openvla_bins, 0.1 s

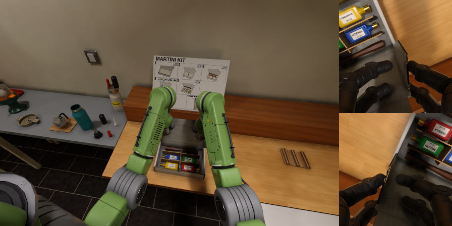R 169 104 714, 11 55 83, -95 30 -8, 12, tips 18 -20 147, 18 8 143, -18 16 146, -18 -17 146. L -36 79 733, -5 53 85, -83 -50 26, 18, tips 18 22 147, 18 -12 145, -18 -14 146, -18 21 147. Base. Camera 1634, 0 -69 -72

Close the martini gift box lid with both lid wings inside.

127 128 128 128 131 132 0 128 127 129 128 130 129 128 129 128 128 127 129 129 129 128 129 125 125 30 128 128 128 128 129 127 128 128 128 128 127 127 128 128 128
